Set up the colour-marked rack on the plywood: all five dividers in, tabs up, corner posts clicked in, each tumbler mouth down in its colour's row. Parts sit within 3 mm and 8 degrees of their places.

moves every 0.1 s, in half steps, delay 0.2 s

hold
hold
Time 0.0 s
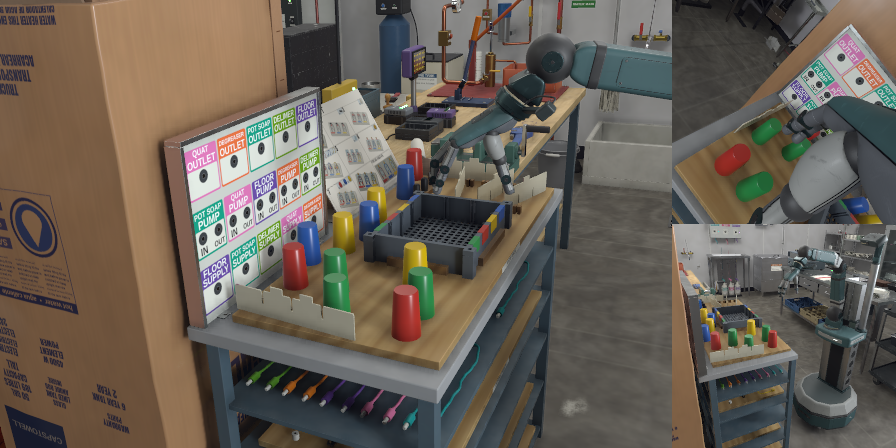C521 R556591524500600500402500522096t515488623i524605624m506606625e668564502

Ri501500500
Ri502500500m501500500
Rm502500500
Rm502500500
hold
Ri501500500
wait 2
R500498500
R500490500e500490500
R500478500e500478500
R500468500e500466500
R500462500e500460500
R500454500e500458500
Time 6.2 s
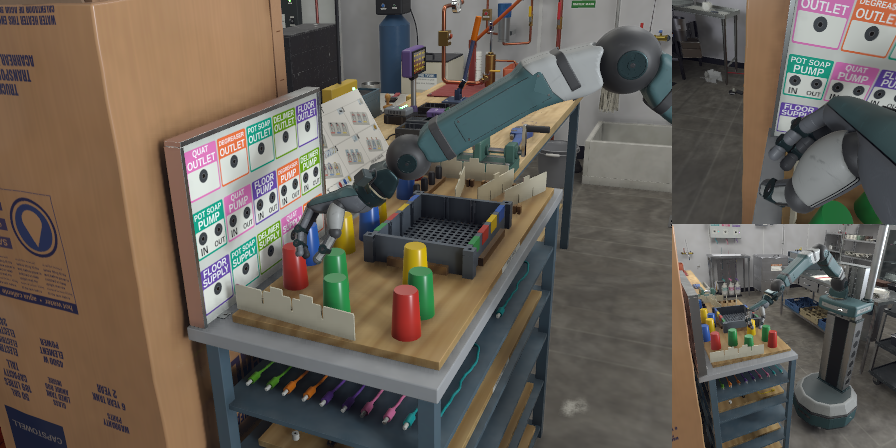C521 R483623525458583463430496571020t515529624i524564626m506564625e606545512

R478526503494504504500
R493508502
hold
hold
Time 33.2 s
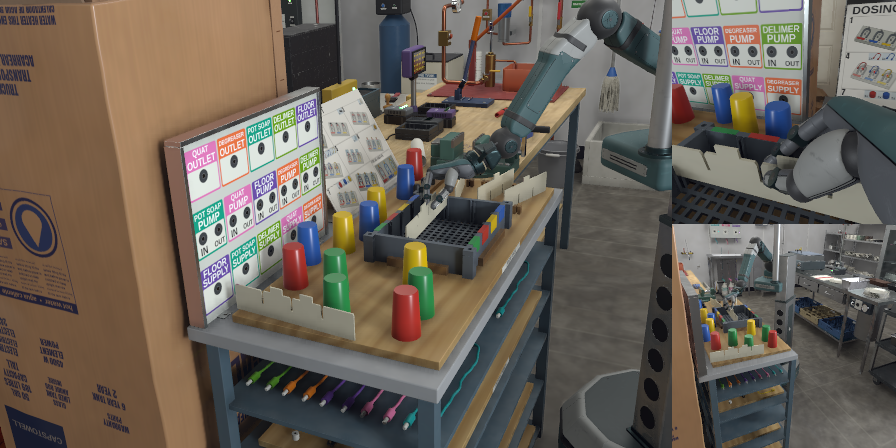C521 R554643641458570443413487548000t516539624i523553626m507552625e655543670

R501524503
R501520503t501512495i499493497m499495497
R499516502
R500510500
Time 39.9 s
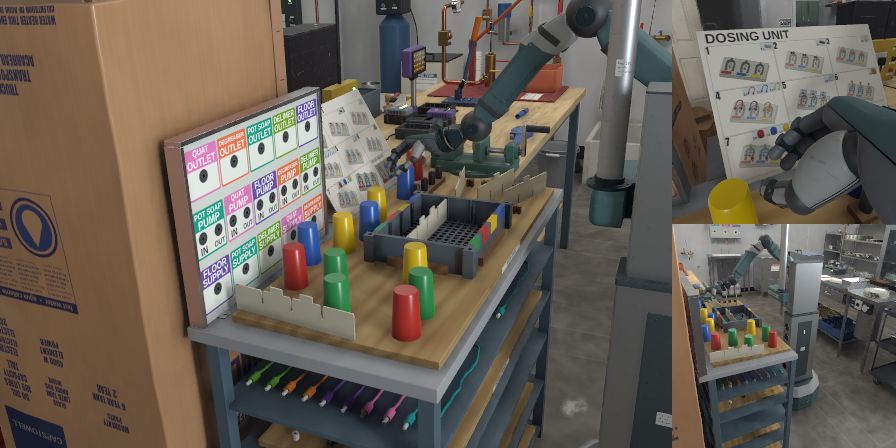C521 R536630679430570484465487593020t515529624i524564625m507564625e637535633

B500499526
R499500497 B499499533
R499500497 B500499540
R499498497500500500500 B500499546
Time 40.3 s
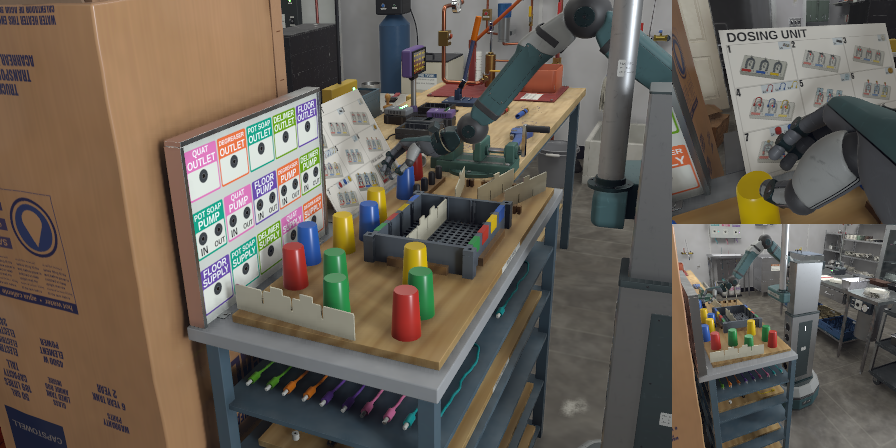C521 R530630668431570479459487590020t515529624i524564625m507564625e634535630

B500499553
R501500498 B500499558
R501500498 B500499563
B500499569
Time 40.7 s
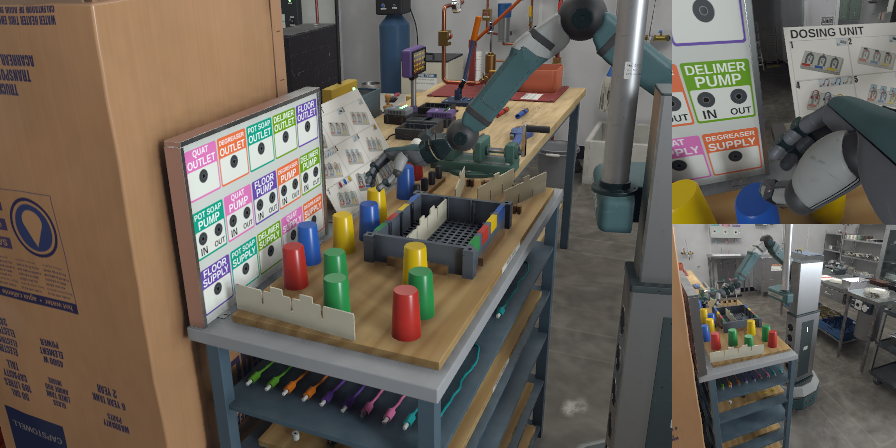C521 R519630643436570468445487583020t515529624i524564625m507564625e628535621

B501499573
R501500498 B501499576
B500499579
B500499582
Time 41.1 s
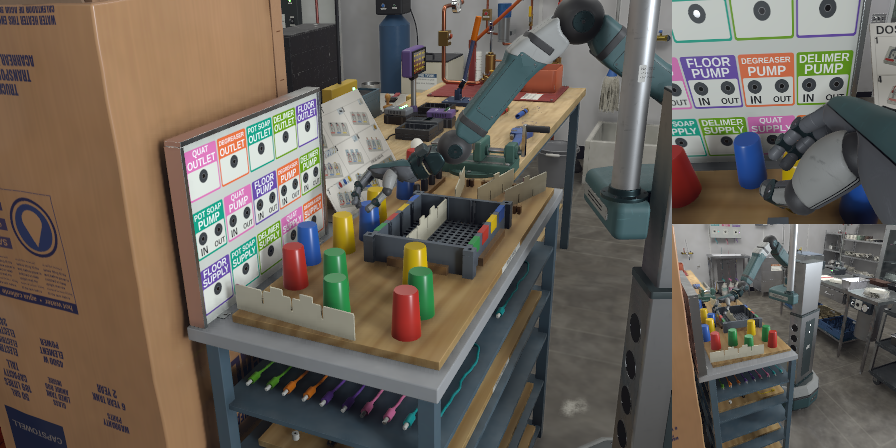C521 R512630611443570457431487571020t515529624i524564625m507564625e624535611

B501499583
B501498583
R502498501500500500500 B500498584
B500498583
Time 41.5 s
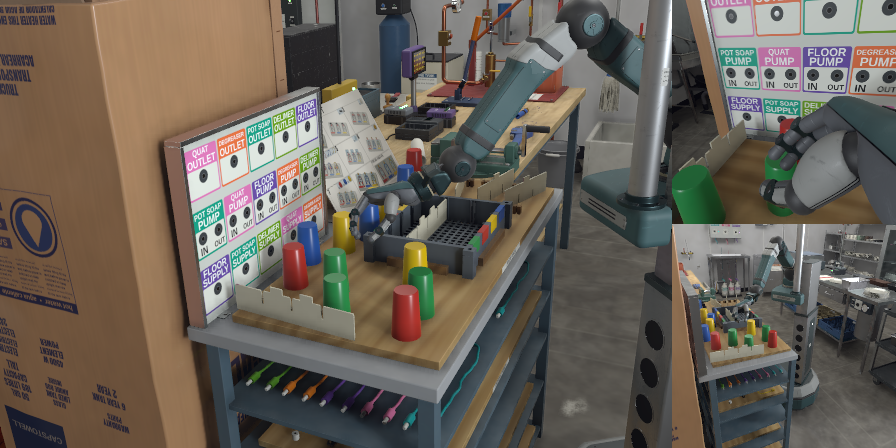C521 R513630562457570443414487549020t515529624i524564625m507564625e620536591

B501498582
B501498579
B501498577
B501498574
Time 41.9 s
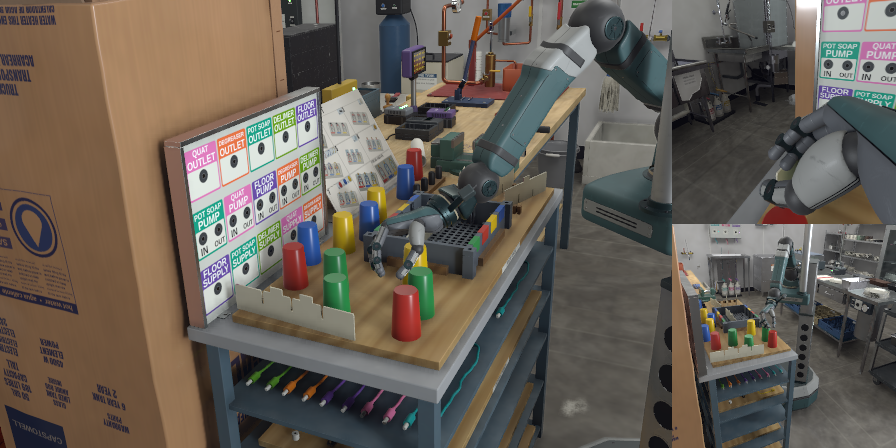C521 R525630520472570434404487526020t515529624i524564625m507564625e622535575

B501498569
R499500502 B501498564
B502498559
B502498554
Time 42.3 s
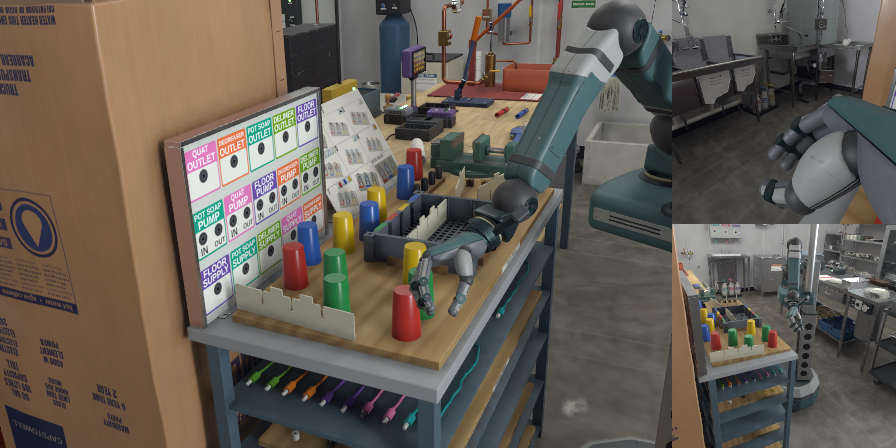C521 R543630487487570429401487505020t515529624i524564625m507564625e626535561

B502498548
B501498541
B501498533
R499500502 B502498526
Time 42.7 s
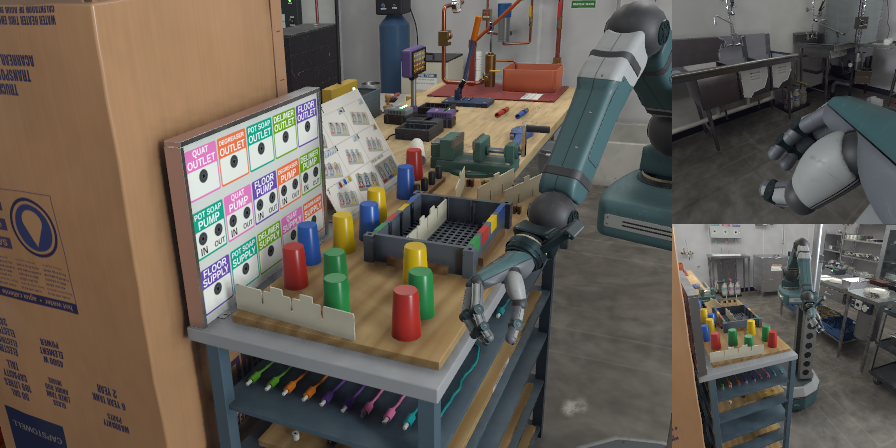C521 R559630467497570428401487491020t515529624i524564625m507564625e631535553

B502498518
B501498512
R499498502
hold
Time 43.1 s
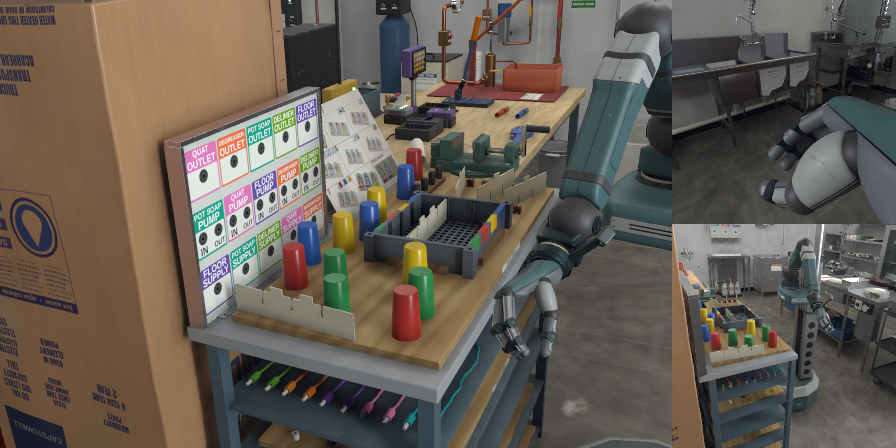C521 R567630460502570428402487485020t515529624i524564625m507564625e633535549

hold
R500500500
hold
hold
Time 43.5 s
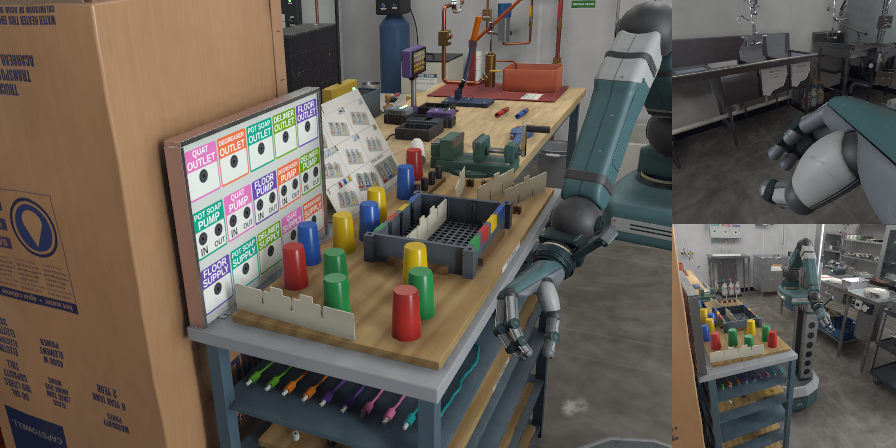C521 R566630460501570428402487485020t515529624i524564625m507564625e633535549

hold
R482498517506498506500 B500500500
R461498535515498513500
R442498552521496520500
R433498562526494523500
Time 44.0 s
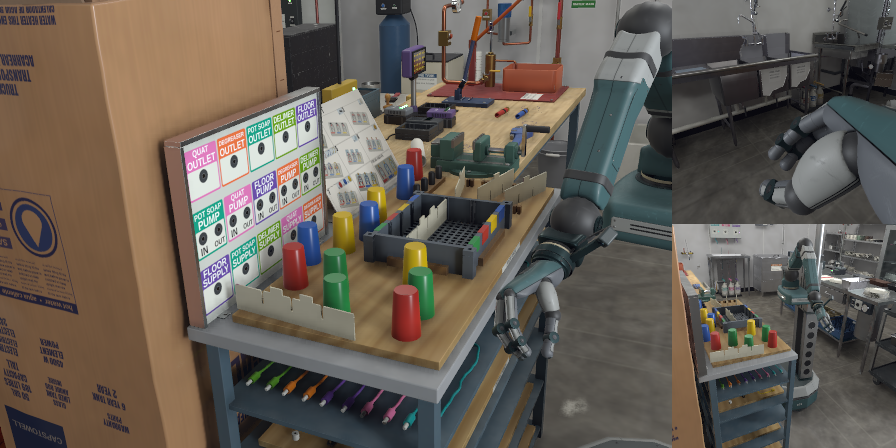C521 R565630461500571430402485484020t515529624i524564625m507564625e632535550

R430496565528494524500
R430496565528494522500
R427496566530494523500
R427498566531494521500
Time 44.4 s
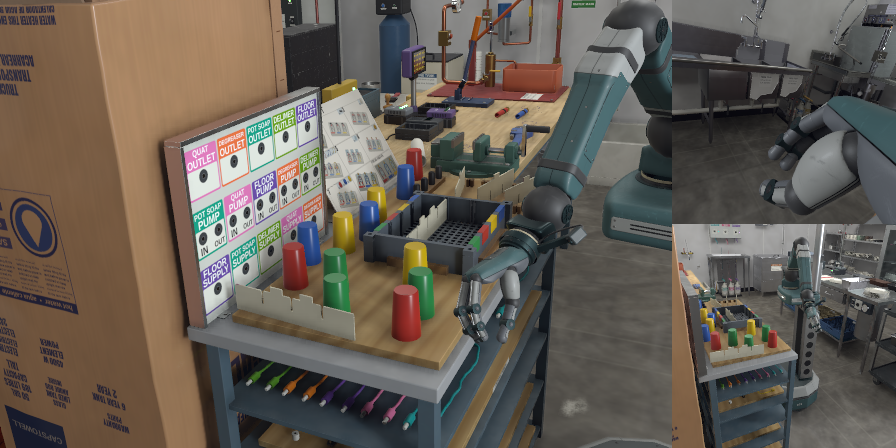C521 R550630476489583446407472476020t515529624i524564625m507564625e627534556

R427498566531494521500
R427498566531492521500
R428498564532492519500
R428500564530492517500
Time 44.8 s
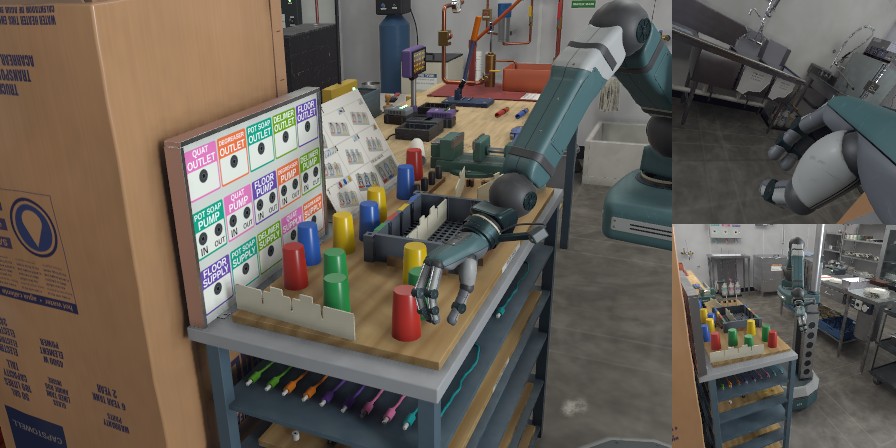C521 R534630490478591465414465464020t515529624i524564625m507564625e622535561

R429500567530492517500
R429500567532492517500
R427500566533490515500
R427500566533490515500
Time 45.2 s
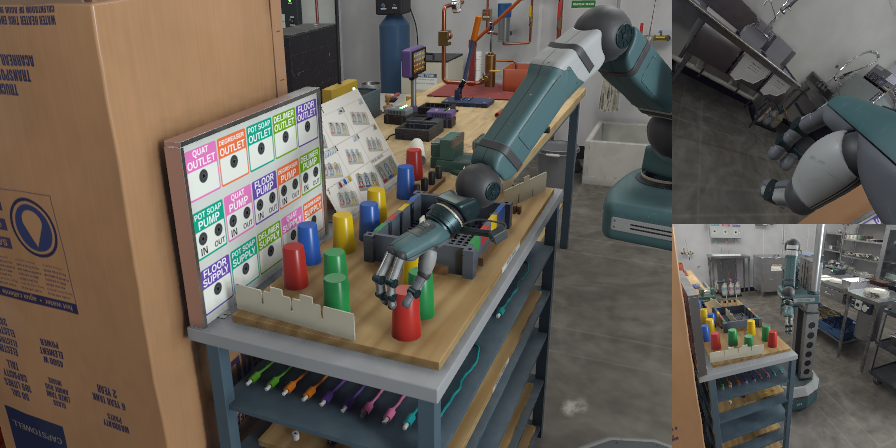C521 R518630505467593485421464450020t515529624i524564625m507564625e617538565

R429500567533490513500
R429500567533490513500
R430502565532488513500
R428502564532488511500
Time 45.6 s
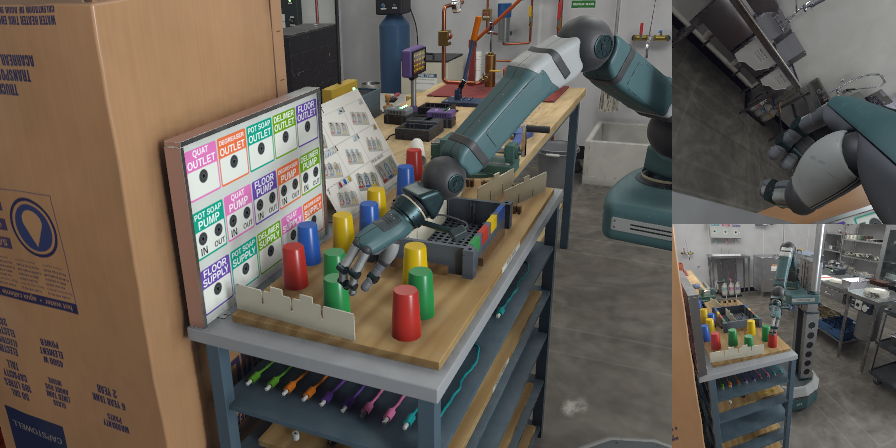C521 R502630520459591505429471436020t515529624i524564625m507564625e610544569

R428500564532488511500
R429500567534488511500
R429502567535486510500
R432502564533488509500
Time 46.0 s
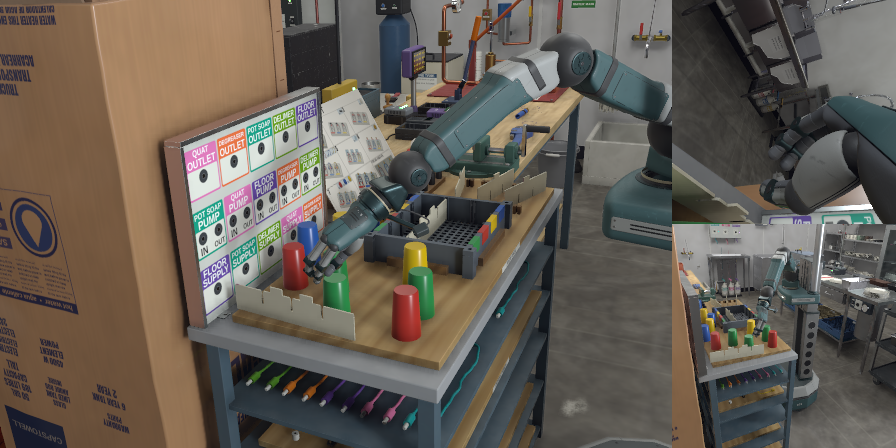C521 R487630534450584523437483424020t515529624i524564625m507564625e603553573

R442502554527490507500
R457500540520492504500
R477500524511496504500
hold
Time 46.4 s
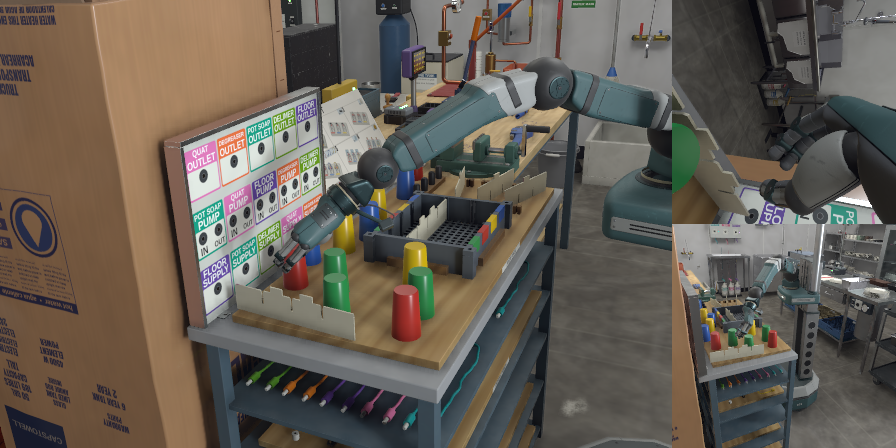C521 R473631547444575536445498417020t515529624i524564625m507564625e597564577

hold
R502498501500500500500
R500502500t500503500i500497500m500498500
R500520494t501503500i499498500m500499500
